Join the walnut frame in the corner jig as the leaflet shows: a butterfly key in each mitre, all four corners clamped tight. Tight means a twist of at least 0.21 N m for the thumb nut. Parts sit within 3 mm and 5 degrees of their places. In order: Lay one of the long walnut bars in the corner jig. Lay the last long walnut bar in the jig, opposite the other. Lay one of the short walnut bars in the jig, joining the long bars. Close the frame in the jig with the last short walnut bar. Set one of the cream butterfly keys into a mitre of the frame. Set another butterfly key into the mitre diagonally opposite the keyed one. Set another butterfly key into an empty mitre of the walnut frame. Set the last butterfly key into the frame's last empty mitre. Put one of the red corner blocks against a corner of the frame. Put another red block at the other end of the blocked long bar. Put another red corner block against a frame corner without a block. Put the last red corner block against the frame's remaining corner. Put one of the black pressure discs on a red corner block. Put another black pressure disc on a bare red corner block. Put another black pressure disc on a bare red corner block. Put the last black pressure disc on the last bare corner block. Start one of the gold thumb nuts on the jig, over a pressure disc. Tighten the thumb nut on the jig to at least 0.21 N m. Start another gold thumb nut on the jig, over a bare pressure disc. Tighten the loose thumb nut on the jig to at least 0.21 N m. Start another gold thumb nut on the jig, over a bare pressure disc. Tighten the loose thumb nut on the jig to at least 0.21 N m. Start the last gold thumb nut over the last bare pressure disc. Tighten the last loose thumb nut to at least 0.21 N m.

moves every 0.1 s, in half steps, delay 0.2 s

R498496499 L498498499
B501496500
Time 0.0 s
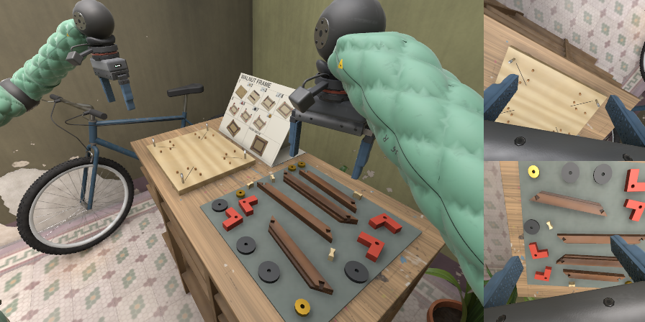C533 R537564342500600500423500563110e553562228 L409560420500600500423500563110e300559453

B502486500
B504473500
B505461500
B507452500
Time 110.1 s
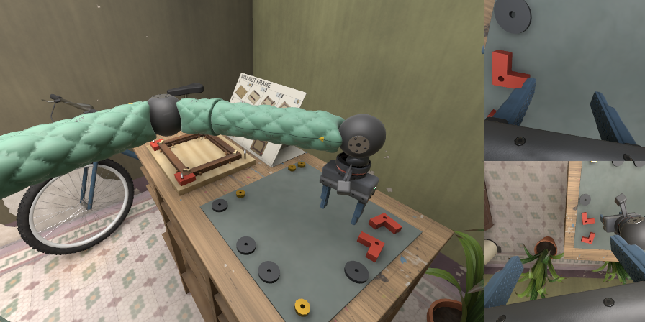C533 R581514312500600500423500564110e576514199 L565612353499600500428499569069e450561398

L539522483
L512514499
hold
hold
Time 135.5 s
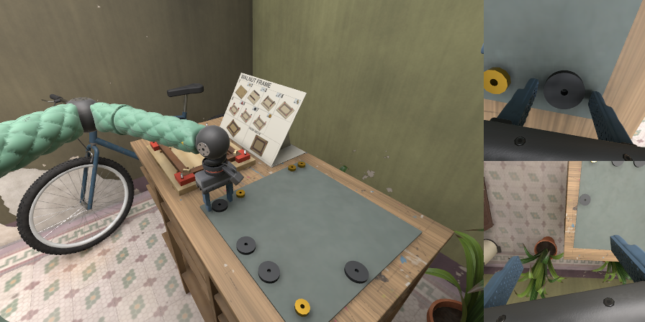C533 R581514312500600500423500564110e576515199 L480629384500600500417500444064e365572435

L496496501500500500460
L496498501500500500460
L498498499500500500460
L498498499500500500460
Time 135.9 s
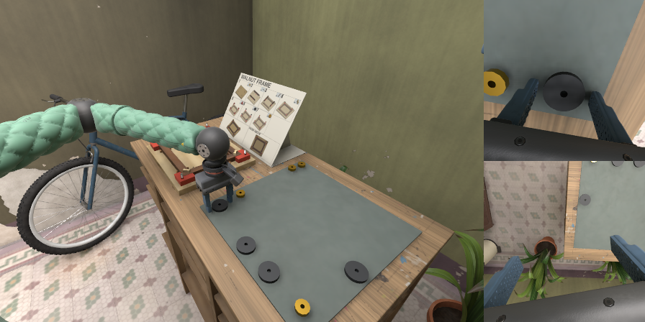C533 R581514312500600500423500564110e576515199 L480629384500600500417500444049e365572435

L498500499500500500490
L498500501500500500490
L498498499500500500490
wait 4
L496480501
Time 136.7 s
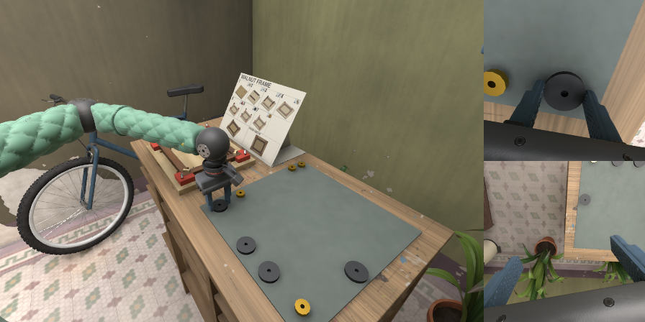C533 R581514312500600500423500564110e576515199 L480629384500600500417500444049e365572435

L493460504
L485442514
L473434528
L458438545
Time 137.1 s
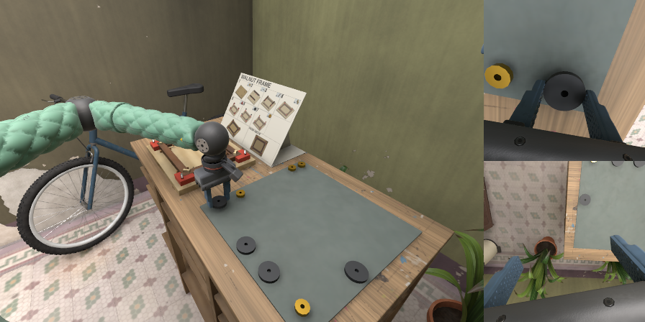C533 R581514312500600500423500564110e576515199 L479623385500600500417500444049e363569435

L444452559500498500500
L430464577500494500500e412484497
L419474589500492500500e398488493
L411486597500492500500e397494487
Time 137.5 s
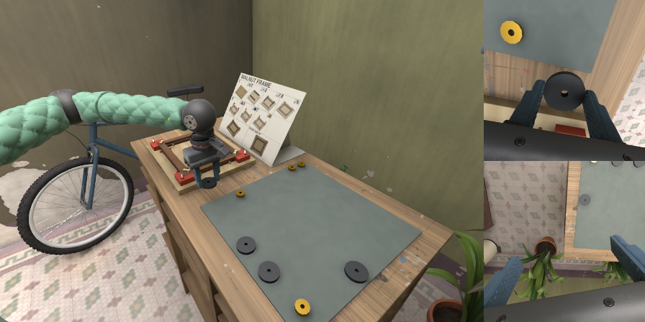C533 R581514312500600500423500564110e576514199 L468612397500600500418500442049e348564435

L404494605500492500500e393500482
L405494607500492500500e399498478
L406496605500494500500e408500475
L404498603500494500500e416500473
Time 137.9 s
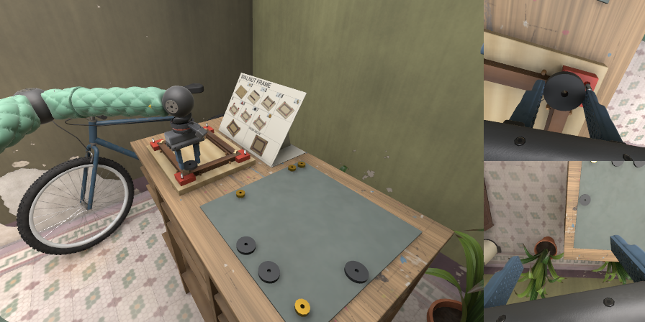C533 R581514312500600500423500564110e576515199 L450610419500600500422500438049e324562431

L404498603502492499500e422500472
L404498605502492501500e430498474
L404498605501492502500
L406498605500492500500
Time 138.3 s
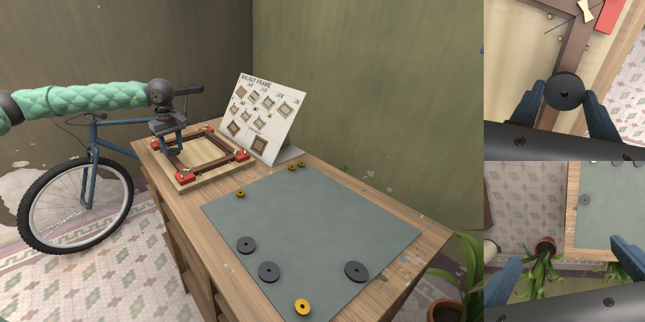C533 R581514312500600500423500564110e576515199 L430610442500600500425500434049e304561425

L408498602502492499500
L412500595502494499500
L420502586501496502500e478498487
L445506563e490498494
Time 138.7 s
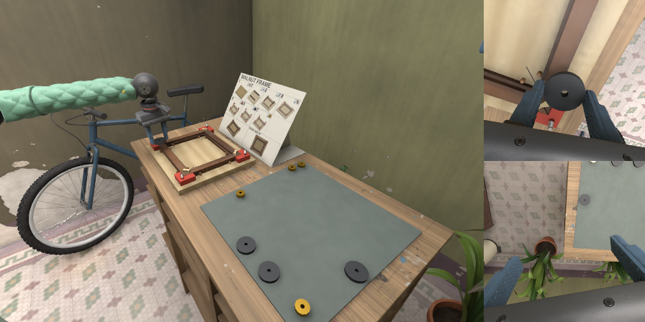C533 R581514312500600500423500564110e576515199 L410611464501600500429500430049e291562419

L465508539502498499500e498500499
L484508517
L495498504
hold
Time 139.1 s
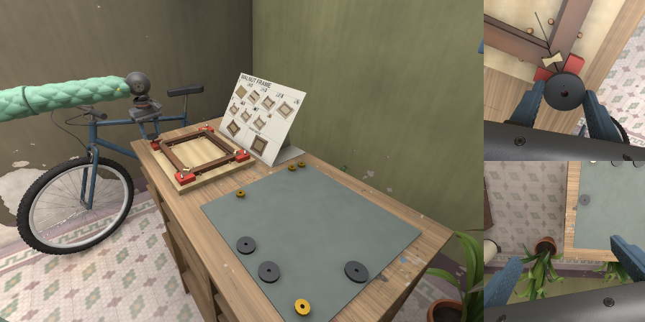C533 R581514312500600500423500564110e576515199 L401613474501600500430500429049e288561417

hold
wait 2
L503496497
L505496496
hold
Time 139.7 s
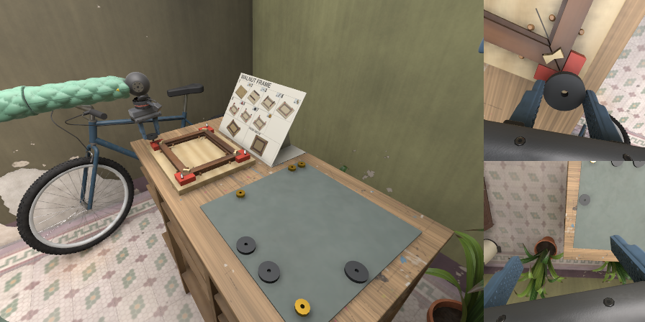C533 R581514312500600500423500564110e576514199 L402613474501600500430500429049e288561417

hold
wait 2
L498500499
L498504499
L499506498
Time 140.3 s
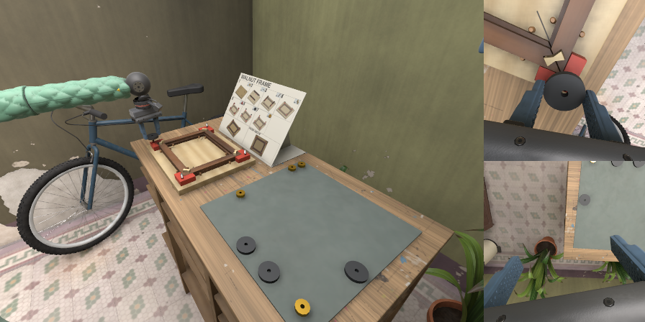C533 R581514312500600500423500564110e576514199 L402613474501600500430500429049e288561417

L499506498
L499508496
L499508496
L501508498
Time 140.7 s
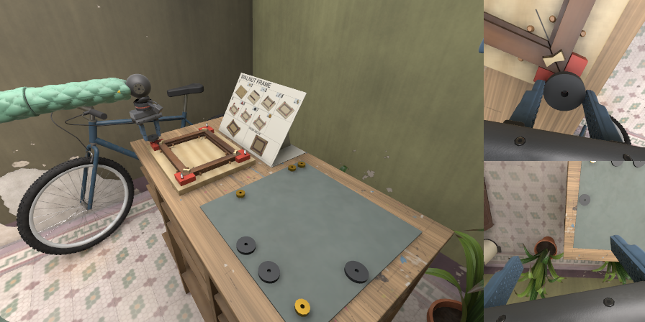C533 R581514312500600500423500564110e576514199 L402615474501600500430500429049e288562417

L501506498
L499506498
L499506498
L499508498
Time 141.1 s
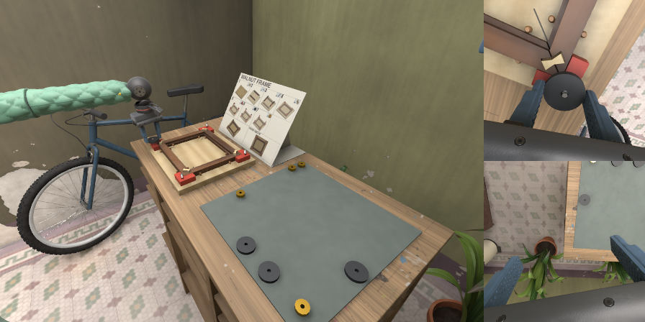C533 R581514312500600500423500564110e576514199 L402618474501600500430500429049e288562417

L499506496
hold
hold
hold
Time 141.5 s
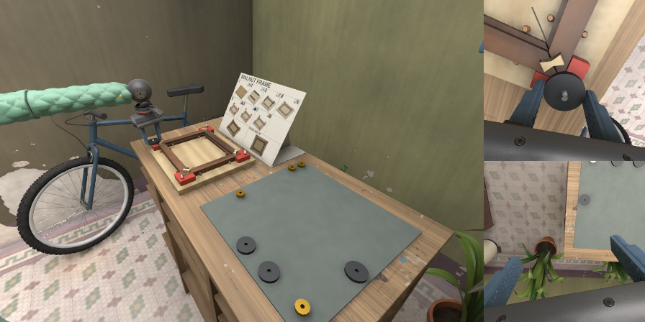C533 R581514312500600500423500564110e576514199 L402619474501600500430500429049e288563417

L499498498500500500514
L499498498500500500509
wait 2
L501490498
L501474496
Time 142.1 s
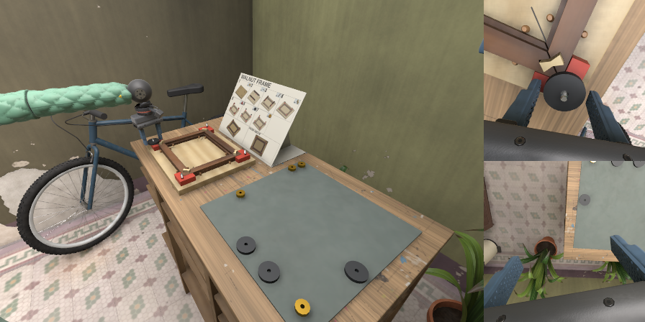C533 R581514312500600500423500564110e576515199 L402619474500600500430500429058e288563417

L509462487
L526462466
L549470437500502500506
L569480411501504502500e542498524
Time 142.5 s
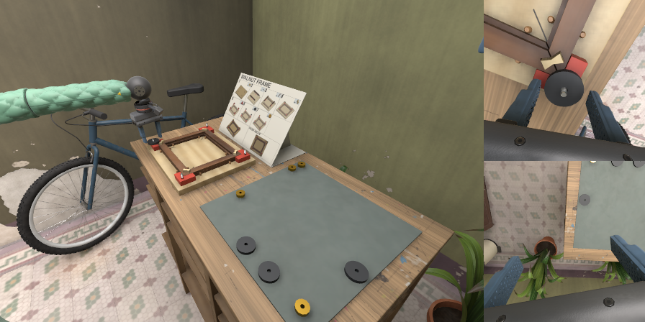C533 R580513312500600500423500564110e576514199 L403614473501600500430500429058e289562417

L581488395501504502500e549496528
L590494384500506500500
L587496387500506500500
L587496387500506500500
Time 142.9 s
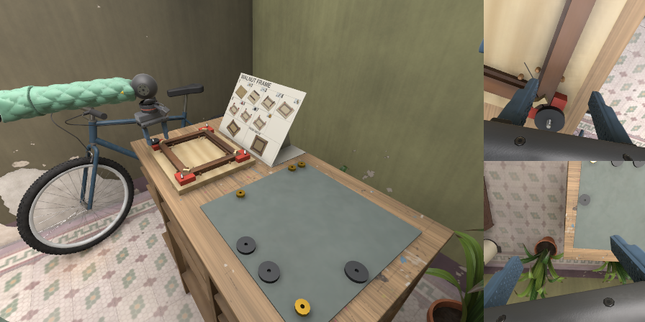C533 R581514312500600500423500564110e576515199 L418611453500600501428500431064e297561422

L588498384498506499500e582502535
L587498385498506499500
L588496384500506500500
L587498387500506500500
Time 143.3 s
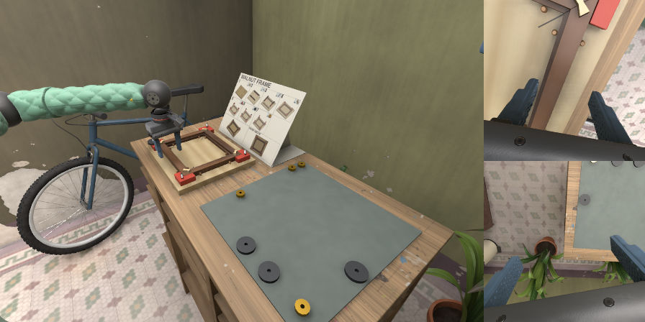C533 R581514312500600500423500564110e576515199 L437611429500600500425500434064e313562428

L586498389498506499500
L585498387498506499500e620504523
Re503498512 L585498387500506500500e631500522
L587496385500506500500e641504513
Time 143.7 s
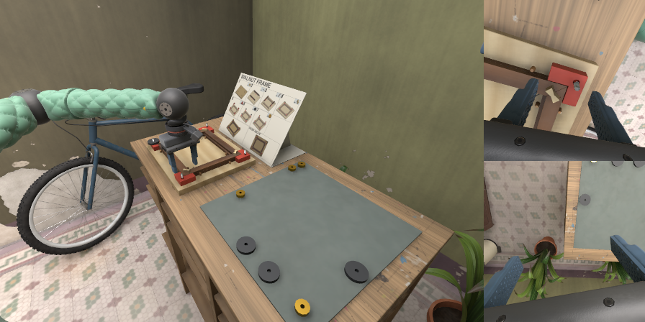C533 R581514312500600500423500564110e576514199 L455611405500600500422500437064e336563434

L583500388500506500500e637512508
L588494389499506498500e643504498
L585502387499506498500e643508492
L586496389499506498500
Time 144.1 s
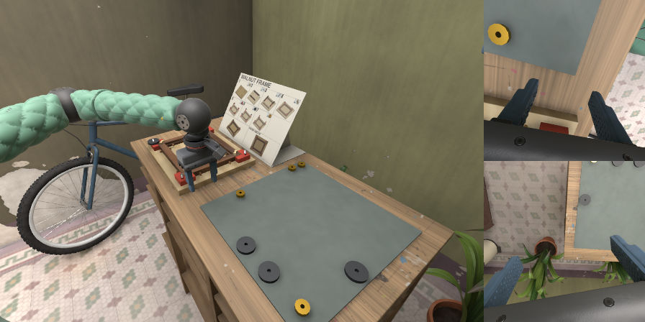C533 R581514312500600500423500564110e576515199 L474611381500600501419500441064e365563435

L581508388500506500500
L580506397499504498500
L563518414
L540524443
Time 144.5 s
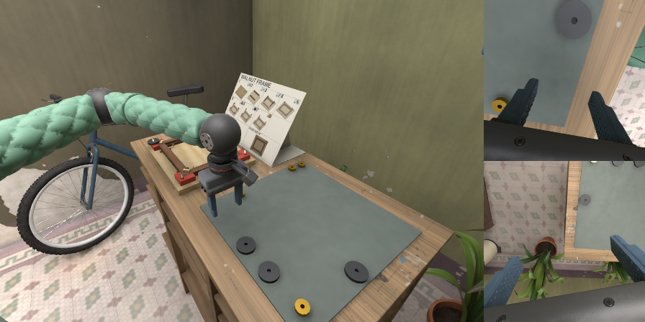C533 R581514312500600500423500564110e576515199 L493612357499600501417500444064e394564430

L519524470
L504514491
hold
hold
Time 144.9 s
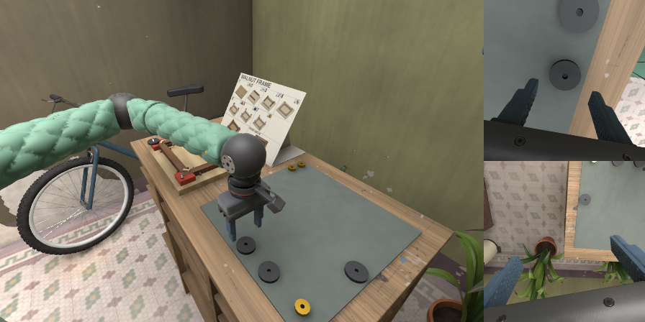C533 R581514312500600500423500564110e576514199 L501617346500600500417500445064e404567427

L498496499
hold
hold
L494498502
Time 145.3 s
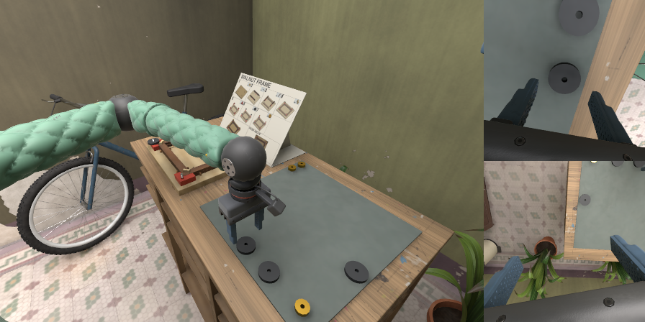C533 R581514312500600500423500564110e576515199 L501617346500600500417500445064e404567427

hold
hold
hold
hold
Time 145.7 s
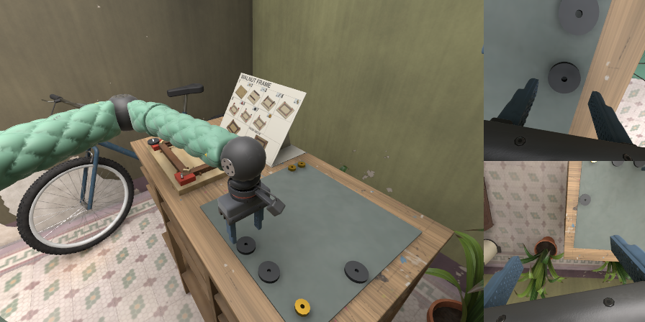C533 R581514312500600500423500564110e576515199 L500618347500600500417500445064e403567427

L498512501500502500500
L498528501
L496542499
L496544499
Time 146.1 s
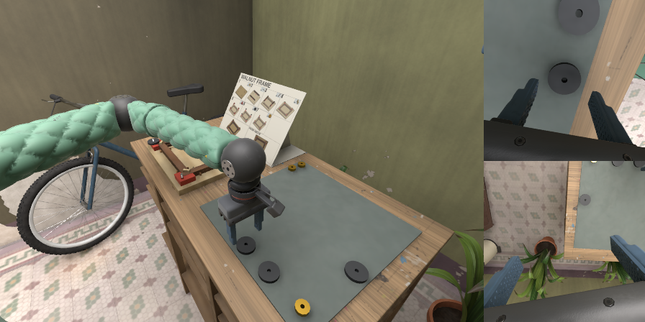C533 R581514312500600500423500564110e576515199 L500621347500600500416500445064e403569427

L496536499
L498522501
L500508500
L498502499
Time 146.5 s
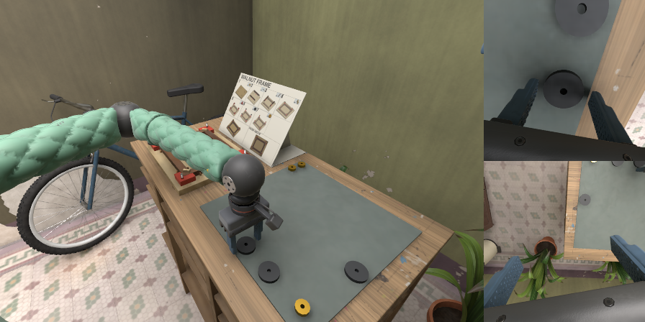C533 R581514312500600500423500564110e576515199 L500629347500600500416500445064e403573427

hold
L498498499500500500460
L498498499500500500460
L498498501500500500460
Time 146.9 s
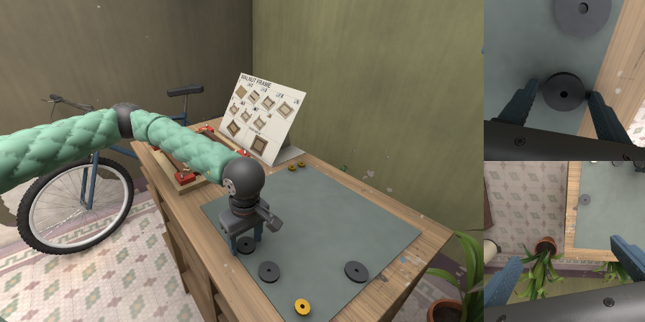C533 R581514312500600500423500564110e576515199 L500629347500600500416500445064e403574427

L498498501500500500460
L498496499500500500490
L498496499500500500490
L498498501500500500490
L496498501
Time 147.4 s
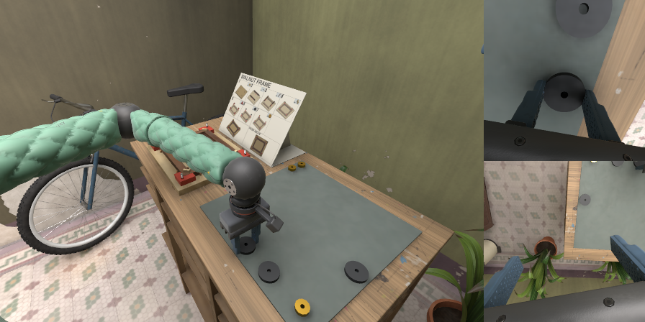C533 R581514312500600500423500564110e576515199 L500629347500600500416500445046e403574427

hold
hold
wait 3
L498480499
L494462502e501480502
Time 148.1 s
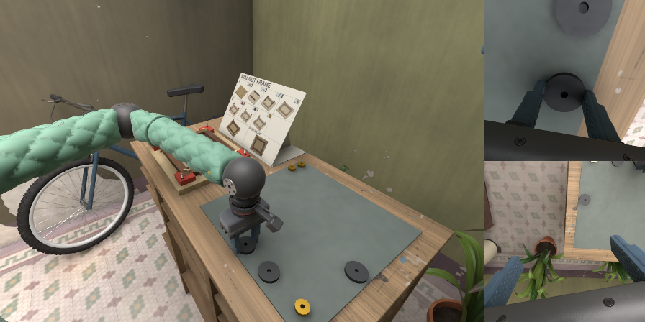C533 R581514312500600500423500564110e576515199 L500629347500600500416500445046e403574427

L487444512e488470508
L477438523e476468511
L463442537500502500500
L452452553500504500500
